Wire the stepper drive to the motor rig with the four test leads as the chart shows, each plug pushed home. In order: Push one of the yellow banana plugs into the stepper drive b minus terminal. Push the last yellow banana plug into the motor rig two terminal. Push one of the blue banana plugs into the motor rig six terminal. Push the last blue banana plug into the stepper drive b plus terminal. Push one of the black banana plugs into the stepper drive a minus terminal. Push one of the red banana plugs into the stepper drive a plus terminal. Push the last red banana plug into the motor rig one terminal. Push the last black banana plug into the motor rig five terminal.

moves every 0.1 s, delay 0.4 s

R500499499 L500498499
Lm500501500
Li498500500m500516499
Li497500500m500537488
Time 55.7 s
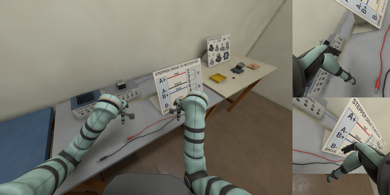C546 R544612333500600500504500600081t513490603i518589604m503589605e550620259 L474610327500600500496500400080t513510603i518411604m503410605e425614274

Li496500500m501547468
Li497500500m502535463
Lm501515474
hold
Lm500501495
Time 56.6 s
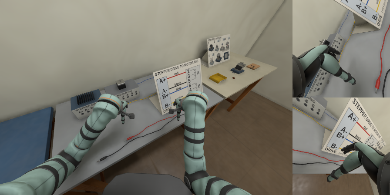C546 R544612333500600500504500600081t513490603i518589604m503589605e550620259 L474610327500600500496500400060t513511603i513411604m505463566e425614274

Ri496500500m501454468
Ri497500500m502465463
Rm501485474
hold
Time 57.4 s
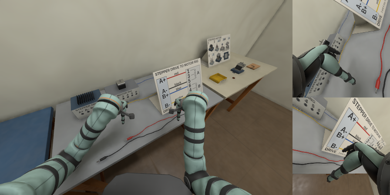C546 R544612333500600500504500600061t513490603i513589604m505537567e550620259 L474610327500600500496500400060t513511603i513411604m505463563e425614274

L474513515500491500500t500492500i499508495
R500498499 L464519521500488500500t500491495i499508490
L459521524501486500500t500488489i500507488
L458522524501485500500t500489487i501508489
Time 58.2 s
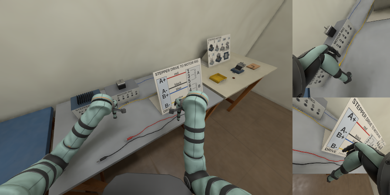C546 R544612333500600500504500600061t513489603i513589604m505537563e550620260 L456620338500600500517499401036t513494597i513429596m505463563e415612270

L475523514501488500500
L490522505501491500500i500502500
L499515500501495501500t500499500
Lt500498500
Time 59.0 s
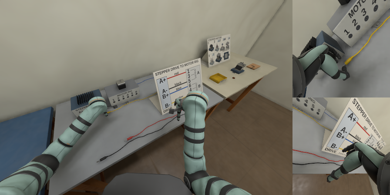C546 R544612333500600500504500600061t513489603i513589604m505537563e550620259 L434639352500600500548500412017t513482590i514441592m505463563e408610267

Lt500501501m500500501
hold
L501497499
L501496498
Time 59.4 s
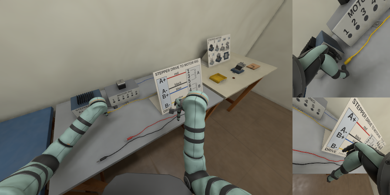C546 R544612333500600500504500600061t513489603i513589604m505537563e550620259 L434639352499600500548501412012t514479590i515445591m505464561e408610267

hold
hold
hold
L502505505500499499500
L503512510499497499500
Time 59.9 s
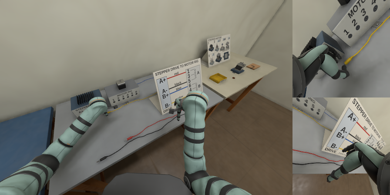C546 R544612333500600500504500600061t513489603i513589604m505537563e550620259 L434639352499600500548501412014t514479591i514442592m505464562e408610267

L503514510
L503513507500499500500
L500513504
L499511502i499497500
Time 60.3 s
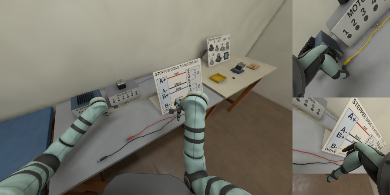C546 R544612333500600500504500600061t513489603i513589604m505537563e550620260 L434641353500600500549500413014t514479591i514442592m505464562e408610268

L499506500
hold
hold
hold
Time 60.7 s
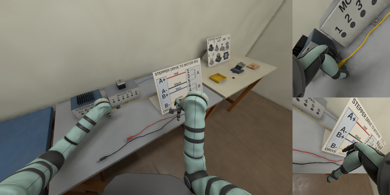C546 R544612333500600500504500600061t513489603i513589604m505537563e549620260 L435647356500600499551499414013t514479591i515443592m505464562e411610270

L499499498
L499500499
hold
Li499501500
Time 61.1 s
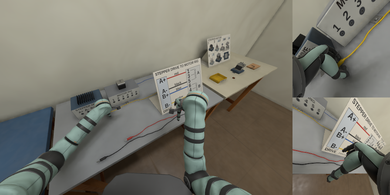C546 R544612333500600500504500600061t513489603i513589604m505537563e550620259 L435648356500600499550499414014t514479591i514441592m505464562e411610270

L500499498
Li499501499
Li500502499
L499500499
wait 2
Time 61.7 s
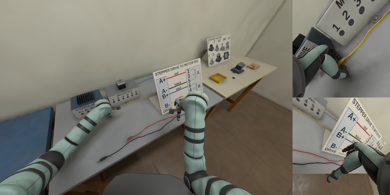C546 R544612333500600500504500600061t513489603i513589604m505537563e550620259 L435649356500600499550499414015t514480591i514441592m505464562e411610270

L499500498
L499501498
hold
Li499500501
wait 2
Lt500495500i500504501
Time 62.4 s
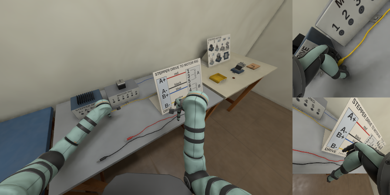C546 R544612333500600500504500600061t513489603i513589604m505537563e549620259 L435649356500600500550500414014t514480591i514442591m505464562e411610270

Lt501495500
Li501505501
Li500505501
Lt500498500i500504501
Li500504501
L501501499t500498500i501505501
Lt500497500
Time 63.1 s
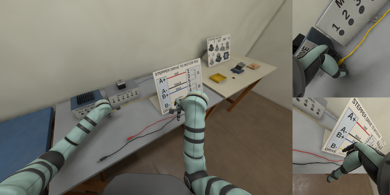C546 R544612333500600500504500600061t513489603i513589604m505537563e550620260 L435649356500600500550500414008t515475591i515446591m505464562e411610270

Lt500500499i500501499
Lt500496497i500503497m500500498
L501495498t501493496i501506496m500500497
L501484498t501492497i501507497e497497502
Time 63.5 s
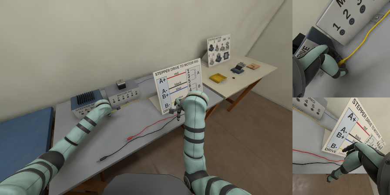C546 R544612333500600500504500600061t513489603i513589604m505537563e550620260 L435649356500600500551500414004t515474591i515451591m505464562e411610270

L498475492t501492497i501508497m500500497e493497498
L495472480500502500500t501492497
L488473469500504500500t501491497m500500497
L481474462500504500500
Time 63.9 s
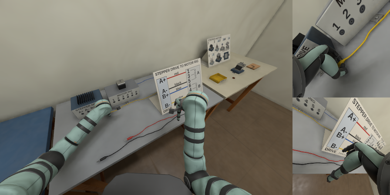C546 R544612333500600500504500600061t513489603i513589604m505537563e550620260 L435649356500600499551499414002t515472589i516452590m505463560e411610270

L473476459500505501500i502508496m500500497
L467480460500505501500e465488463
L464483462499505500500e464483460
L463484463499505500500i500509495m500499498
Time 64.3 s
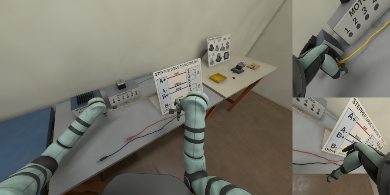C546 R544612333500600500504500600061t513489603i513589604m505537563e550620259 L432638348501600500548500412001t515472590i515453591m505463557e406610264

L463484462499505500500
L463483461499505500500
L463483462500505500500
L463483462500505500500
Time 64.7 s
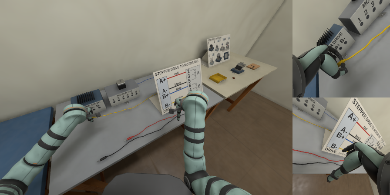C546 R544612333500600500504500600061t513489603i513589604m505537563e550620260 L418629332500600501541500409001t514471590i517453592m505463554e392606248

L463483462499505501500e493476450
L463483462499505501500e500480452
L463484462500505500500e505481454
L463484463500505500500e509485457
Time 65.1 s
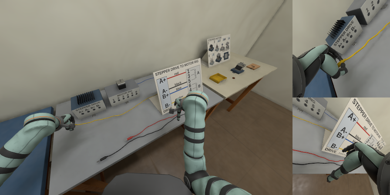C546 R544612333500600500504500600061t513489603i513589604m505537563e550620260 L402623315501600501534500406001t514472590i515453591m505462553e380595226

L463483462500505501500
L463483462499505501500
L464484463499505501500
L465485465500504500500e511491477
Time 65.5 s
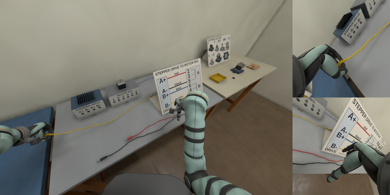C546 R544612333500600500504500600061t513489603i513589604m505537563e550620260 L385616299501600500527500404001t514472590i515453591m505462553e380585204

L472487471500505500500e508494485
L482491482499507501500
L498498500499509501500
L517505520500513500500
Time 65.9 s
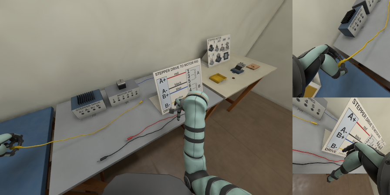C546 R544612333500600500504500600061t513489603i513589604m505537563e550620260 L369609283500600500519500402001t514472590i515453591m505462553e385579190

L530509532500516500500
L535510538500517500500
L536511539500517500500e485508535
L537512539500517500500e487510538
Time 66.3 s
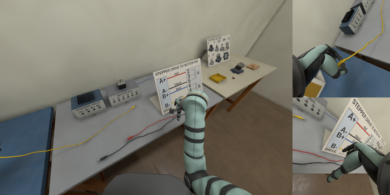C546 R544612333500600500504500600061t513489603i513589604m505537563e550620261 L361606276500600500508500400001t514472590i515453591m505462553e386577187

L537511539500517500500e488509541
L537511539501517500500
L537511539501517499500
L537511539501518499500
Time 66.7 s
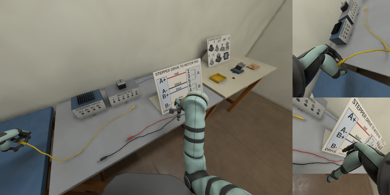C546 R544612333500600500504500600061t513489603i513589604m505537563e550620260 L375611291500600500483500402001t514472590i515453591m505462553e380580198

L537511539501518500500e500512550
L537511540501517500500e506515552
L537511539501517499500e511516552
L537510539501517499500e515516552
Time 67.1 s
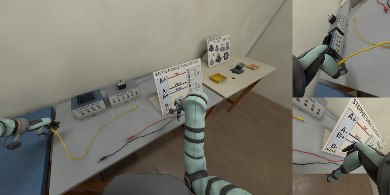C546 R544612333500600500504500600061t513489603i513589604m505537563e550620260 L391617309500600499458499409001t514472590i516453591m505462553e375583218

L537511539501517500500e520516553
L538511539501517500500e525513553
L535510536501516500500e527510548
L530510530501514500500e527508540
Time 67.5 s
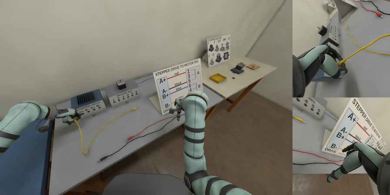C546 R544612333500600500504500600061t513489603i513589604m505537563e550620260 L406623326500600499435499424001t514472590i516453591m505462553e377588240

L521513521501510500500
L511516511
L504518504501501500500
L501517501
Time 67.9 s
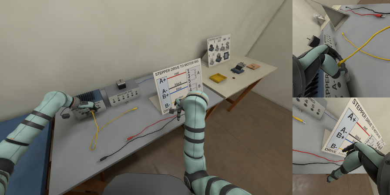C546 R544612333500600500504500600061t513489603i513589604m505537563e550620259 L421629343500600499418499443001t514472590i516453591m505462553e387593262

L500512500
L500505500
hold
hold
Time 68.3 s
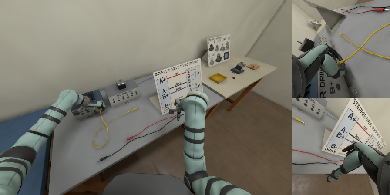C546 R544612333500600500504500600061t513489603i513589604m505537563e550620259 L427637350500600500413500451001t514472590i516453591m505462553e394597269

Lt503492497
hold
hold
hold
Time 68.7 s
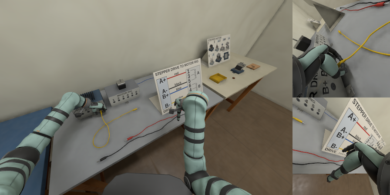C546 R544612333500600500504500600061t513489603i513589604m505537563e550620259 L426640350500600500413500451001t514472590i516453591m505462553e395598269

hold
hold
hold
hold
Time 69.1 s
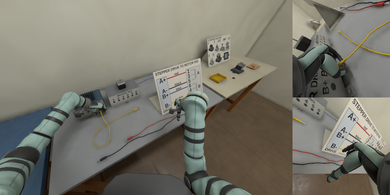C546 R544612333500600500504500600061t513489603i513589604m505537563e550620259 L426640350500600500413500451001t516472591i516453591m505462553e395598269

hold
hold
Lt500491496
hold
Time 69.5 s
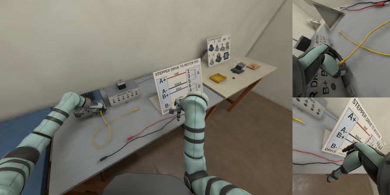C546 R544612333500600500504500600061t513489603i513589604m505537563e550620259 L426640350500600500413500451002t517472591i516453591m505462553e395598269

L501496499
L500494500
L499494501
L499495502
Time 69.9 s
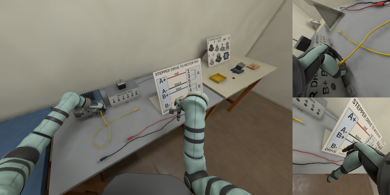C546 R544612333500600500504500600061t513489603i513589604m505537563e550620259 L426640350500600500413500451001t517472591i516453591m505462553e395598269

L499497502
L499498502
L499498502
L499498502
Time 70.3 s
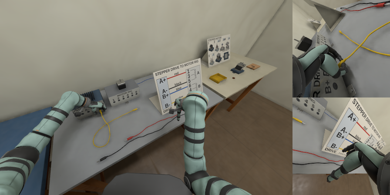C546 R544612333500600500504500600061t513489603i513589604m505537563e550620259 L426639351500600500413500451001t516472591i516453591m505462553e395597270

hold
L499498502
hold
hold
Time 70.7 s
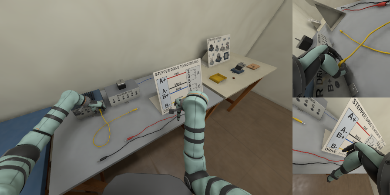C546 R544612333500600500504500600061t513489603i513589604m505537563e550620259 L425639352500600500413500451001t516472591i516453591m505462553e395597271

hold
L500498499
L502498496t498492496
L502499495
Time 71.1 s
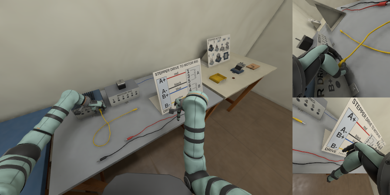C546 R544612333500600500504500600061t513489603i513589604m505537563e550620260 L425639353500600500413500451001t517472591i516453591m505462553e395597272

L503498495
hold
hold
hold
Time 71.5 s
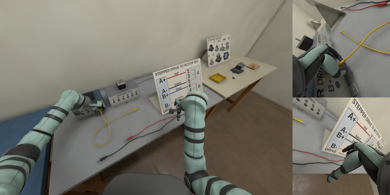C546 R544612333500600500504500600061t513489603i513589604m505537563e550620260 L425639352500600500413500451001t516472591i516453591m505462553e395597271

hold
L501500499
L501501499
L501501499
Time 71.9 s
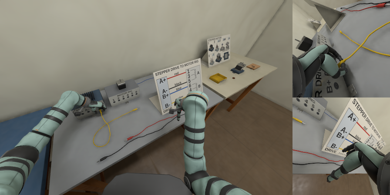C546 R544612333500600500504500600061t513489603i513589604m505537563e550620259 L426638351500600500413500451001t515472591i516453591m505462553e395597270

L501500500
L500499501
L499498502
L499498502
